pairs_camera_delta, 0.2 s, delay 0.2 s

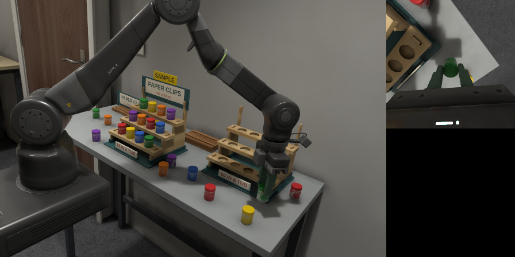R 202 164 845, -9 92 38, 22 39 -89, 32. Base. Camera 1358, 9 -92 -38

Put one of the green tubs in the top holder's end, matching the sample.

position x=-20 y=-83 z=+44 rotation rx=+0.8 ry=-9.5 rz=-4.0 grip=-3 | base forward=+0 left=+0 turn_left=+0.0
